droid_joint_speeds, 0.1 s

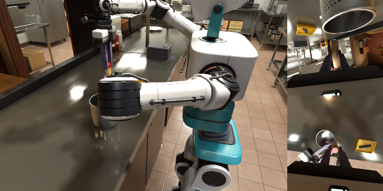R joints 121 3 -106 60 -56 94 57, 507 -5 282, 0 0 -100, -6 -100 0, 28. L joints 109 45 -128 125 -29 -27 125, 507 -3 216, 60 -76 -23, 79 62 0, 26. Torso joints 387. Base. Camera 147 754 620, 20 -83 -52, -97 -24 2

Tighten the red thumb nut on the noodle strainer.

[0.00, 0.08, -0.01, 0.12, 0.03, -0.12, 0.34, 1.00, 0.00, 0.01, 0.00, 0.00, -0.01, 0.01, 0.00, 1.00, 0.000, 0.000, 0.000, 0.00]
